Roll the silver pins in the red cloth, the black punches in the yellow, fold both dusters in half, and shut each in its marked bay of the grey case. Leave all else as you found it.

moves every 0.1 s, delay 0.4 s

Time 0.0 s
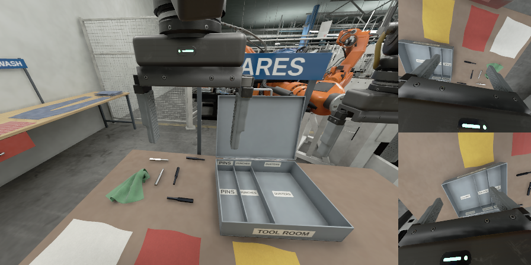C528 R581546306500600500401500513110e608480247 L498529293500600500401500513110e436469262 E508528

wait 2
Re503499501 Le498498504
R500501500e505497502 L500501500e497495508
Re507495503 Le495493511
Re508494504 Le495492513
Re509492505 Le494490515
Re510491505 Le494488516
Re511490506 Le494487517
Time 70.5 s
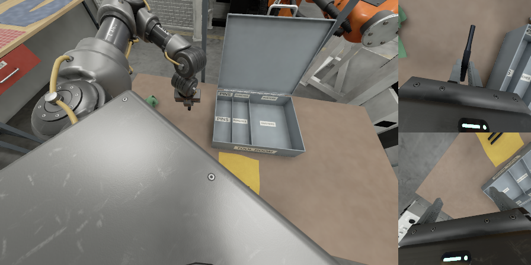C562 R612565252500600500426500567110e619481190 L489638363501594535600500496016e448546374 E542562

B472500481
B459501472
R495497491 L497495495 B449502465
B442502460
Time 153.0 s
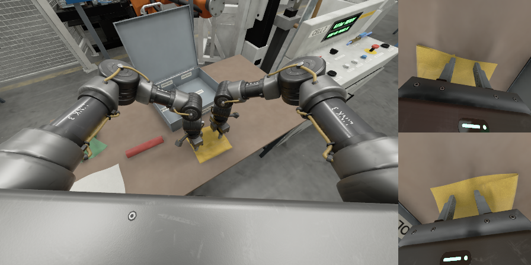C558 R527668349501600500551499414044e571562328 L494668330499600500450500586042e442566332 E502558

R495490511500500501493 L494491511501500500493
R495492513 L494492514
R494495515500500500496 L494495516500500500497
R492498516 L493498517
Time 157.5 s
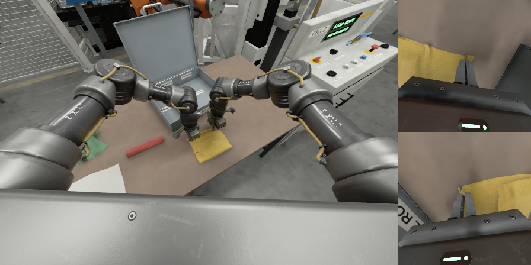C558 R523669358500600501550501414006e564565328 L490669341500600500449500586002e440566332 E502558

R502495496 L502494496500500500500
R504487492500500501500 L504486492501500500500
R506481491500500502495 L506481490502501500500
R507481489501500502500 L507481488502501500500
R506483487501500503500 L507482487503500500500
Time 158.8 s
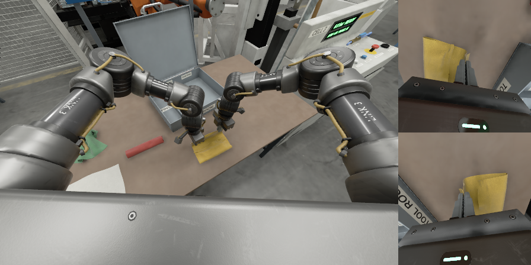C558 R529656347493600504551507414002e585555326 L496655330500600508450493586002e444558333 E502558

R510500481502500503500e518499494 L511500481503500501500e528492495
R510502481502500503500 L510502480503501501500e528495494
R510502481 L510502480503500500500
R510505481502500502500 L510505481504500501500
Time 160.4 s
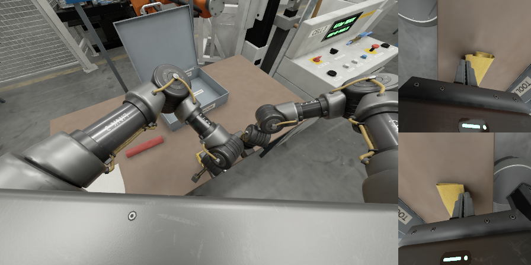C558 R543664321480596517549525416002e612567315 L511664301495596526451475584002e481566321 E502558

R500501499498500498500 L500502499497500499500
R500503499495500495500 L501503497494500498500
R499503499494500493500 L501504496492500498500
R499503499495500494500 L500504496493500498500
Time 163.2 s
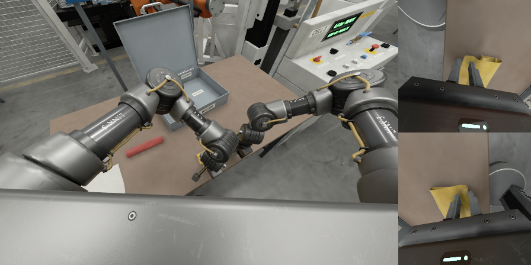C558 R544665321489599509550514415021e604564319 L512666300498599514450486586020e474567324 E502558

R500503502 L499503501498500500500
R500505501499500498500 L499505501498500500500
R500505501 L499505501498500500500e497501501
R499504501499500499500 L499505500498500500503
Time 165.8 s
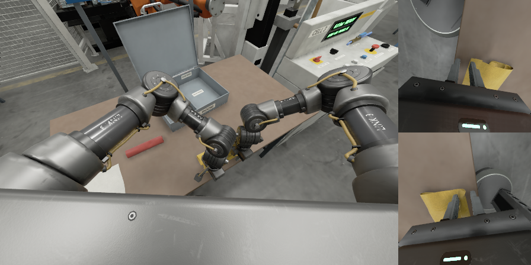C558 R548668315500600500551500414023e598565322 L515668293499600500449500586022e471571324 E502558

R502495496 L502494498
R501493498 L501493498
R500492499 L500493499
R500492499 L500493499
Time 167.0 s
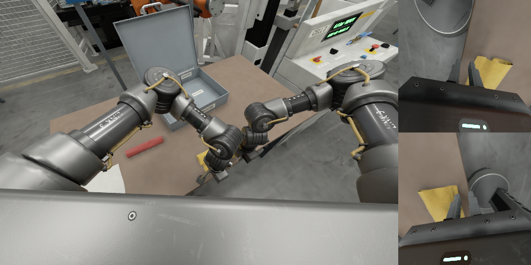C558 R550661311500600500551500414018e601560321 L517661291500600500449500586019e474567324 E502558

R492500503499500500510 L464478504500500499511e470480515
R490500504 L455473506e463477516
R489500504500501500505 L454476506e461480514
R491501504 L453482509e455483513
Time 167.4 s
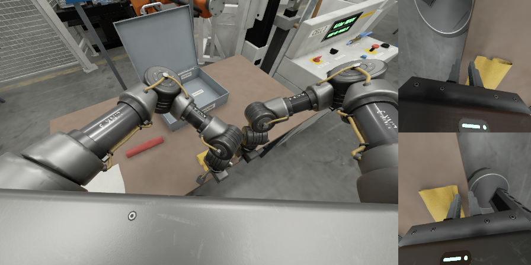C558 R549661311500600500551500414018e600560321 L514660291500600500450500586022e472565325 E502558

R492501503500500500500 L453489513e450487511
R493501503 L452494516
R494502503 L451496516
R495503502 L451496515
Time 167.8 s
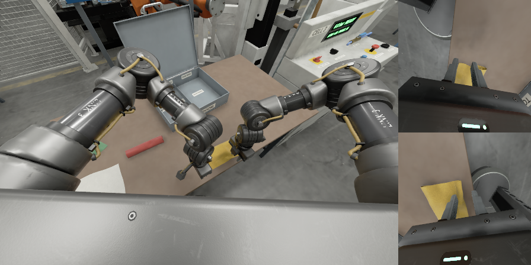C558 R546662313500600499550499413033e597561323 L496650294501600500449500586030e455557331 E502558

R497503501500500500503 L452495515
R498503500 L453495515
R499503500 L451495516
R499504500 L452496516e440490484
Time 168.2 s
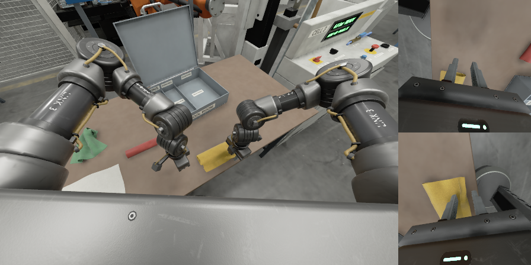C558 R543663314500600499550499414033e594561323 L475648300501600500449500586030e431553333 E502558

R498504500 L455496514
R499502500 L472497509
hold
hold
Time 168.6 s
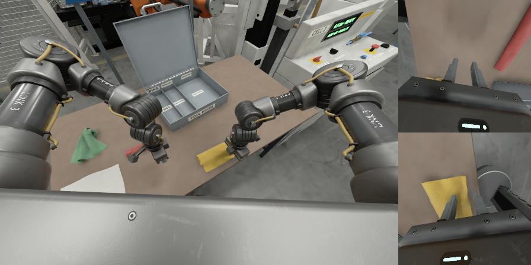C558 R542664314500600499550499413036e593563324 L455646307500600500450500586030e405550328 E502558

hold
hold
R499502500
R499504500
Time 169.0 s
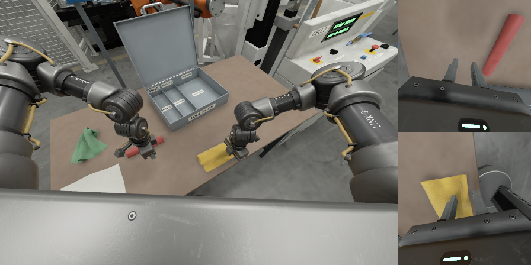C558 R542665314500600499550499413036e593563324 L448645309501600500450500586030e396549325 E502558

R500506499501500500500e498503500
R501506499e498503500
R501506499e500503500 L500500500
R501505498
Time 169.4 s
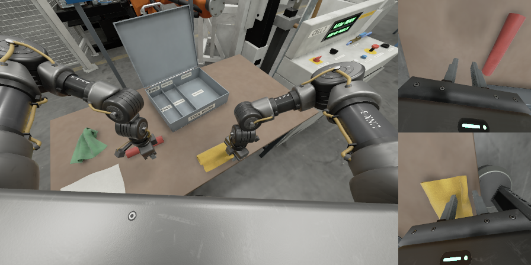C558 R542665314500600499550499413036e593564324 L448646309500600500449500586030e396549325 E502558

R501503496
R503502493
R504501492
R504500492
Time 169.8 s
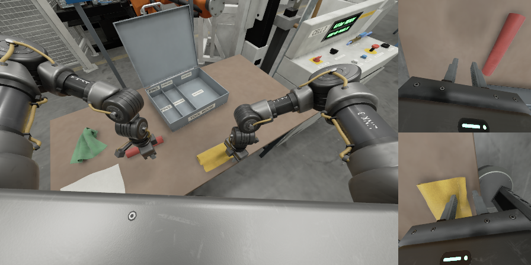C558 R542668314500600500550500413036e592565323 L448645309500600500449500586030e396549325 E502558

R504500493
R503500493
R499500492
R495500492
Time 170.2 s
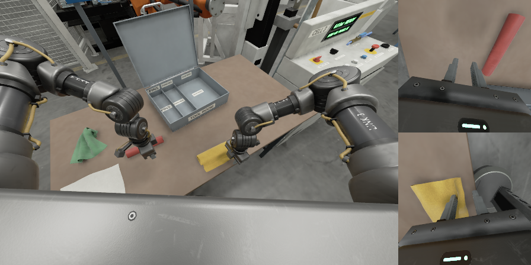C558 R543668311500600500550500414036e593566323 L448645309500600500449500586030e396549325 E502558

R491500492
R489500493
R489500493
R489500493
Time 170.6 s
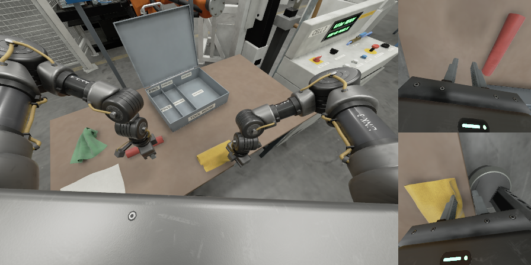C558 R543668308500600500550500413036e593567323 L448645309500600500449500586030e396549325 E502558

R489500493
R489500493
R489500494
R489500494
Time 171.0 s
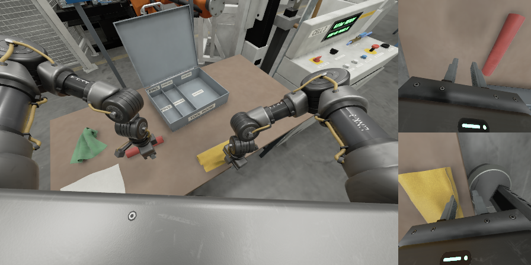C558 R539668305500600500550500413036e588568324 L448645309500600500449500586030e396549325 E502558

hold
hold
R500500500
hold
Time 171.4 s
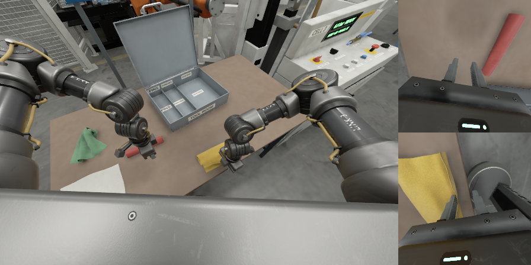C558 R534668302500600500550500413036e582570325 L448645309500600500449500586030e396549325 E502558

hold
R500499497
R501499495
R502500493
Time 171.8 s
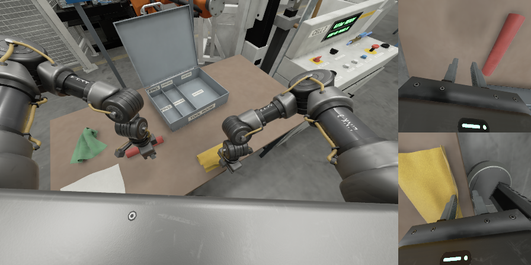C558 R533668302500600500550500413036e581570325 L448645309500600500449500586030e396549325 E502558

R502500493
R502500493
R501500493
R498500493
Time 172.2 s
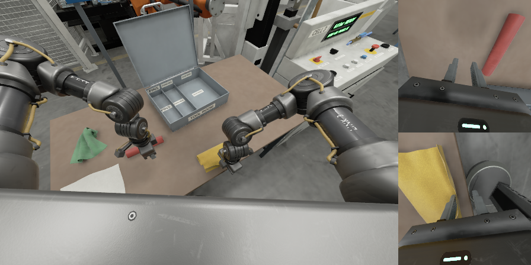C558 R534668300500600500550500413036e582570325 L448645309500600500449500586030e396549325 E502558

R496500493e492499502
R493500493
R490500494
R488500494
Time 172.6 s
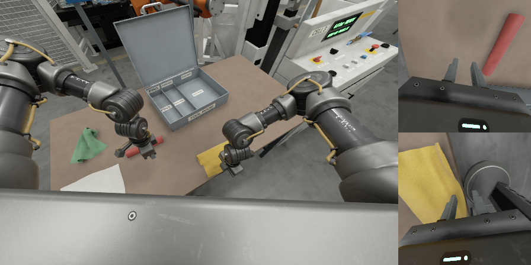C558 R534668297500600500550500413036e581571325 L448645309500600500449500586030e396549325 E502558

R488500495
R489500495
R489500494
R489500494
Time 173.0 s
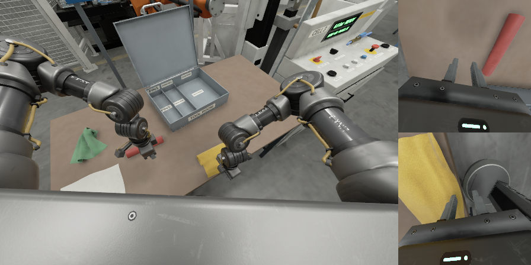C558 R530668295500600500550500413036e575572326 L448646309500600500449500586030e396549325 E502558

R488499495
R489499495
R489500494
R489500494
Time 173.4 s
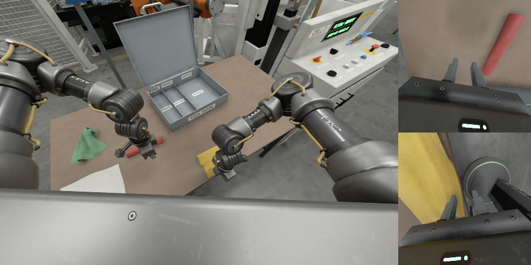C558 R525669292500600500550500413036e569573326 L448646309500600500449500586030e396549325 E502558

R489500494
R489500494
R489500493
R491500493
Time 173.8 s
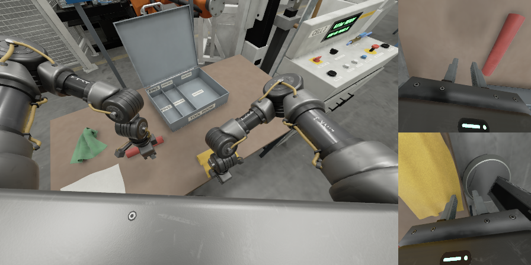C558 R521668290500600500550500413036e563574325 L448646309500600500449500586030e396549325 E502558

R494500492
R496499492
R498497492
R499492494
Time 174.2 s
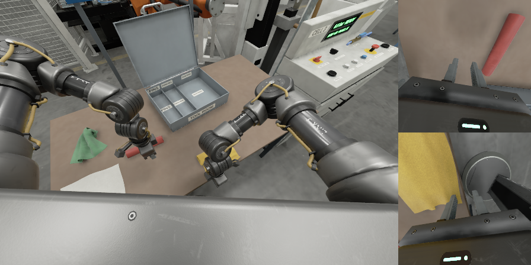C558 R516668287500600500550500414036e557575325 L448646309500600500449500586030e396549325 E502558

R500488497
R501485499
R501486500e498485504
R500490500
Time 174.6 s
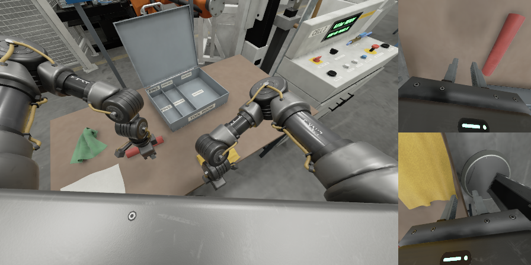C558 R515667284500600500550500413036e554574325 L448646309500600500449500586030e396549325 E502558

hold
R500500500
hold
hold
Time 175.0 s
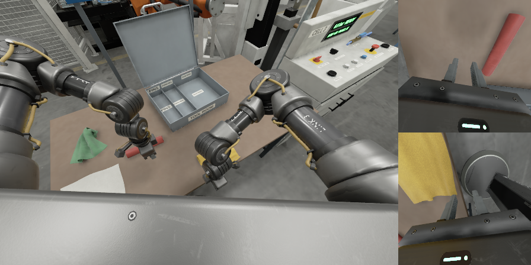C558 R515661284500600500550500413036e552569326 L448645309500600500449500586030e396549325 E502558

hold
R505498512500499501495
R509496523500499501490
R512496529
R513496528499500500496
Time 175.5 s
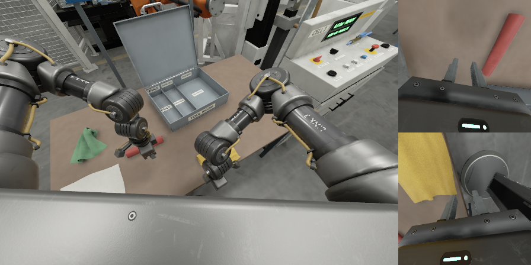C558 R515661284500600500550500413036e552569326 L448645309500600500449500586030e396549325 E502558

R512496529
R511497528
R511499528
R511501529e521491500
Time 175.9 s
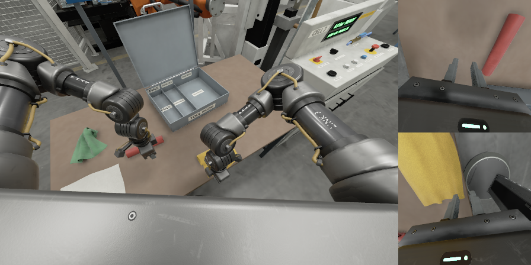C558 R519660293499600500551500414022e565565327 L448645309500600500449500586030e396549324 E502558

R512502529
R511502527
R508503520
R504505512
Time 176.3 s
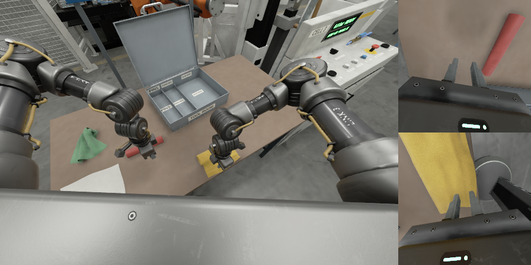C558 R524659306500600499551500414022e575562327 L448645309500600500449500586030e396549325 E502558

R502506505
R500506501
hold
hold
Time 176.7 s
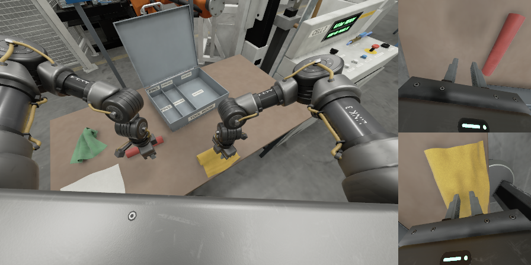C558 R528660315500600499551500414022e580561327 L448645309500600500449500586030e396549325 E502558

hold
R500501500
hold
R500502500
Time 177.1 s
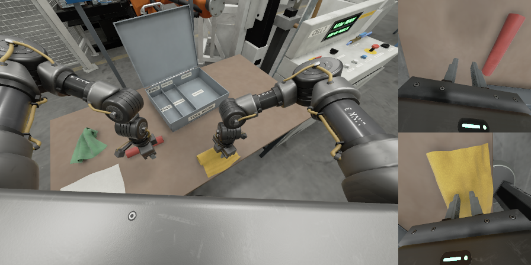C558 R528662316500600499551500414022e580562327 L448645309500600500449500586030e396549325 E502558

R500502500501500500500
R500503499
R500503500
R501502500
R501502500
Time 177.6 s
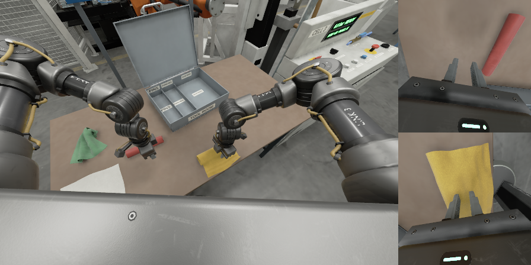C558 R528663316500600500551500414022e580563327 L448645309500600500449500586030e396549325 E502558

R500502500
R500503500
R500501500
R500498500
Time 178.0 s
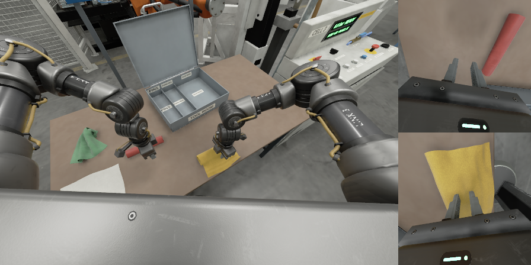C558 R528664316500600500551500414022e580564326 L448645309500600500449500586030e396549325 E502558

hold
hold
hold
hold
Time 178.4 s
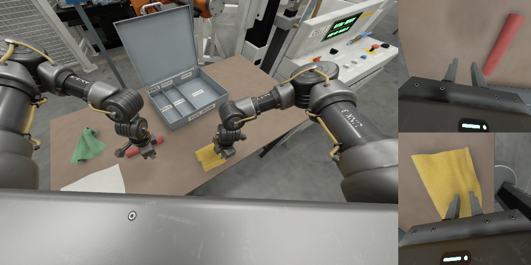C558 R528664316500600500551500414022e580564326 L448645309500600500449500586030e396549324 E502558

R500500502
R498501504
R497501506500501499500
R496501507
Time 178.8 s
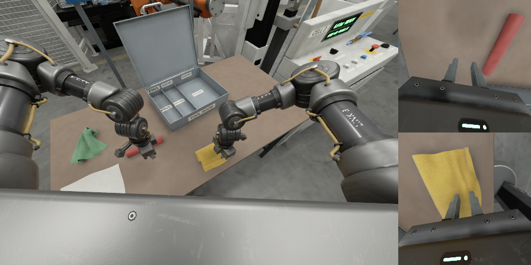C558 R528664316500600500551500414022e580564326 L448645309500600500449500586030e396549325 E502558

R496501508500500500500
R496501508
R496502507
R496502508
